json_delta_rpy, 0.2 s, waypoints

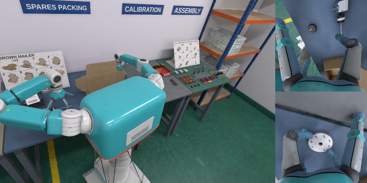R 611 -409 783, 1 0 -100, -72 69 -1, 50, tips 0 -33 115, 91 0 113, 0 30 111, -92 0 113. L 357 230 926, 1 -1 -100, 95 30 0, 95, tips 0 54 123, 96 0 109, 0 -54 124, -96 0 109. Base. Camera -422 417 1663, 52 -58 -63, -67 -73 14

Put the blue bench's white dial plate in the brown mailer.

{"right": {"position": {"x": -1.8, "y": 1.2, "z": -5.6}, "rotation": {"roll": 0.4, "pitch": 0.7, "yaw": 0.1}, "grip": 0.28, "thumb": {"thumb_x": 0.0, "thumb_y": 22.0, "thumb_z": -13.0}, "index": {"index_x": -5.0, "index_y": 0.0, "index_z": 4.0}, "middle": {"middle_x": 0.0, "middle_y": -28.1, "middle_z": -18.0}, "ring": {"ring_x": 5.0, "ring_y": 0.0, "ring_z": 4.0}}, "left": {"position": {"x": 0.9, "y": -0.3, "z": -0.2}, "thumb": {"thumb_x": 0.0, "thumb_y": 0.9, "thumb_z": 0.2}, "index": {"index_x": 0.3, "index_y": 0.0, "index_z": 0.0}, "middle": {"middle_x": 0.0, "middle_y": -0.7, "middle_z": 0.3}, "ring": {"ring_x": -0.4, "ring_y": 0.0, "ring_z": -0.5}}, "base": {"forward": 0.1, "left": 0.0, "turn_left": 0.0}}
